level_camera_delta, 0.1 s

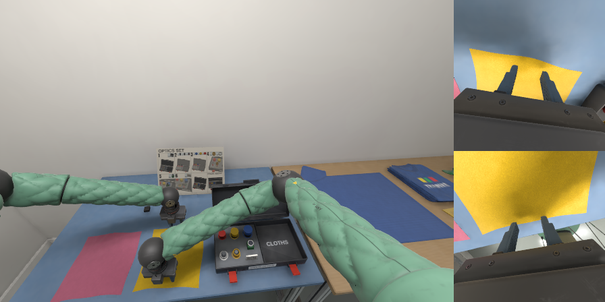R -238 786 274, 0 100 0, 100 0 4, 45. L -251 786 504, 1 100 0, 100 -1 4, 45. Base. Camera 836, 0 55 83, 100 0 0

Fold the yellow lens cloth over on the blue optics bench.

R501514500 L501513500500500501500
